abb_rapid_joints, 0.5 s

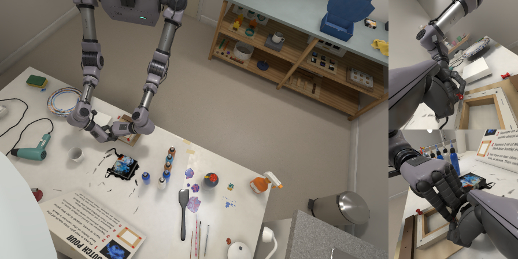R joints 34 -6 53 45 -77 -15, 563 -35 787, -45 57 -69, 86 49 -15, 1, tips 16 34 109, 22 55 110, 5 45 64, -12 42 57, -28 40 52. L joints 36 -11 55 52 -83 -85, 564 -34 815, 2 -42 -91, -3 91 -42, 0, tips 21 -44 80, 21 -48 125, 5 -44 74, -11 -40 66, -27 -38 60. Torso joints 462. Base. Camera 1068 289 1914, -47 9 -88, -7 99 14
T_ROB_R: MoveAbsJ [34.3,-5.8,52.9,44.8,-76.7,-14.6], vmax, fine, tool0;
T_ROB_R: g_MoveTo 1.4;
T_ROB_R: Set_thumb [15.5,33.6,109.1];
T_ROB_R: Set_index [21.6,55.2,109.5];
T_ROB_R: Set_middle [5.0,44.8,63.8];
T_ROB_R: Set_ring [-11.7,42.2,56.6];
T_ROB_R: Set_little [-27.6,39.6,51.6];
T_ROB_L: MoveAbsJ [35.5,-11.5,54.8,52.4,-82.6,-85.4], vmax, fine, tool0;
T_ROB_L: g_MoveTo 0.0;
T_ROB_L: Set_thumb [21.0,-44.1,80.2];
T_ROB_L: Set_index [20.5,-48.4,125.0];
T_ROB_L: Set_middle [5.0,-43.7,74.1];
T_ROB_L: Set_ring [-11.3,-39.7,66.1];
T_ROB_L: Set_little [-27.1,-37.7,59.6];
Set_torso [461.8];
Set_base [0.0,0.0,0.0];

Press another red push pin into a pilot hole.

T_ROB_R: MoveAbsJ [34.1,-5.9,53.0,44.7,-76.6,-14.5], vmax, fine, tool0;
T_ROB_R: g_MoveTo 4.5;
T_ROB_R: Set_thumb [15.7,31.1,109.4];
T_ROB_R: Set_index [21.6,57.5,109.6];
T_ROB_R: Set_middle [5.0,44.8,63.9];
T_ROB_R: Set_ring [-11.8,42.1,56.6];
T_ROB_R: Set_little [-27.8,39.5,51.6];
T_ROB_L: MoveAbsJ [35.1,-11.2,53.9,52.5,-82.0,-86.4], vmax, fine, tool0;
T_ROB_L: Set_thumb [21.0,-44.2,80.0];
T_ROB_L: Set_index [20.6,-44.0,123.2];
T_ROB_L: Set_middle [5.0,-43.7,74.0];
T_ROB_L: Set_ring [-11.2,-39.7,66.1];
T_ROB_L: Set_little [-26.8,-37.7,59.8];
Set_base [0.1,0.2,0.0];
